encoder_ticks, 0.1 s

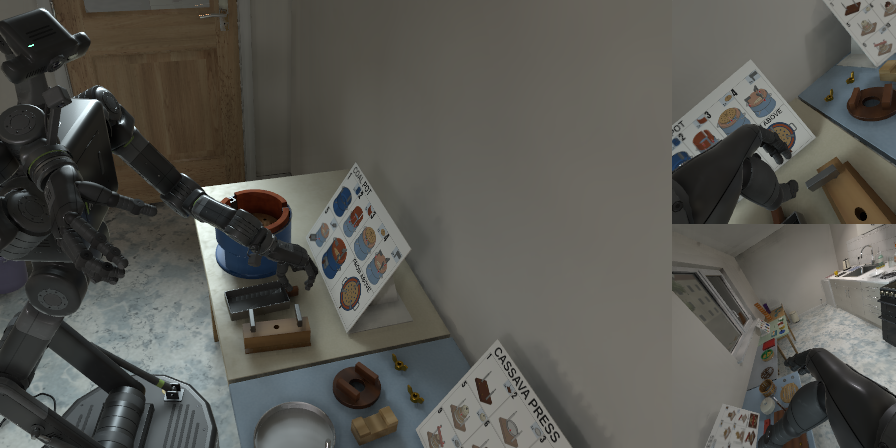R joints 43 121 6 133 77 -93 147, 299 -448 676, 88 -9 -46, -11 -99 -2, 96, tips 15 -12 123, 21 106 124, 4 106 125, -13 107 122, -28 104 102. L joints 30 12 -49 96 -6 -79 59, 510 45 134, 15 -3 -99, -98 -14 -15, 30, tips 15 -24 124, 24 -69 125, 6 -70 125, -10 -40 66, -21 -39 59. Torso joints 374. Base. Camera 540 -1094 1194, 4 80 -60, 100 -1 5
2540,3429,2115,3567,2926,987,3726,96,15,-12,123,21,106,124,4,106,125,-13,107,122,-28,104,102,2390,2187,1496,3140,1979,1147,2717,30,15,-24,124,24,-69,125,6,-70,125,-10,-40,66,-21,-39,59,374,0,0,2048

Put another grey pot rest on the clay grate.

2537,3431,2120,3568,2928,987,3728,96,15,-12,123,21,106,124,4,106,125,-13,107,122,-28,104,102,2393,2132,1453,3059,1899,1147,2766,30,15,-24,124,24,-69,125,6,-70,125,-10,-40,66,-21,-39,59,374,0,0,2048
